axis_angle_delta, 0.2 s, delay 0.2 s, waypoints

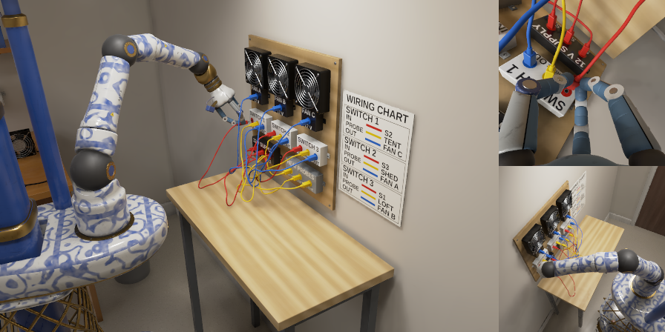R 547 341 212, 50 -15 -86, -21 94 -28, 5, tips 0 -21 145, 3 2 146, -6 2 147. Base. Camera 179 -1123 771, 23 87 -44, 96 -28 -4

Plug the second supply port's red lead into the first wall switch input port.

position: 1.3 0.4 0.1; rotation: -0.24 -0.94 0.26 0.1; gripper: 2.3; thumb: 0.0 2.2 -1.2; index: -2.8 -1.6 -2.5; middle: 3.2 -1.7 -2.8
base: 0.0 0.0 0.0
